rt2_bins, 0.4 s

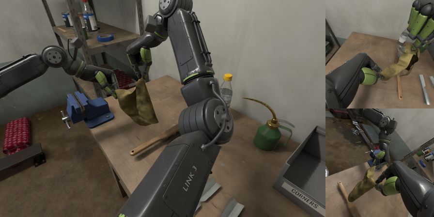R 551 -164 290, -1 3 -100, 27 96 3, 0, tips 14 38 124, 18 50 125, 6 45 63, -10 43 56, -22 42 51. L 562 -61 206, -34 -57 -74, -92 37 14, 0, tips 10 -42 125, 18 -50 125, 6 -45 63, -10 -42 56, -22 -41 51. Camera 59 -308 529, 79 13 -60, 13 -99 -4

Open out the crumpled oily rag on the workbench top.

0 128 126 122 131 143 94 255 128 128 128 128 128 128 128 128 128 128 128 128 128 128 128 123 143 165 173 122 142 255 128 128 128 128 128 128 128 128 128 128 128 128 128 128 128
